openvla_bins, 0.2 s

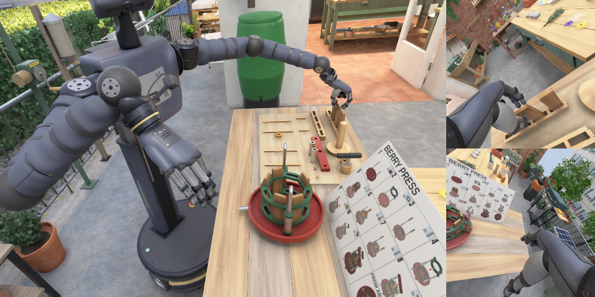R -69 70 521, 10 80 59, 81 28 -51, 96, tips 15 -12 123, 21 106 124, 4 106 125, -13 107 122, -28 104 102. L 546 -201 1199, 9 80 59, -99 2 13, 24, tips 15 -27 125, 24 -66 126, 6 -67 126, -10 -40 66, -22 -39 60. Base. Camera 745, -10 -80 -59

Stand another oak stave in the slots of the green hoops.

128 128 128 128 128 128 255 128 128 128 128 128 128 128 128 128 128 128 128 128 128 128 129 132 131 128 128 128 63 128 128 128 128 128 128 128 128 128 128 128 128 128 128 128 128 128 128
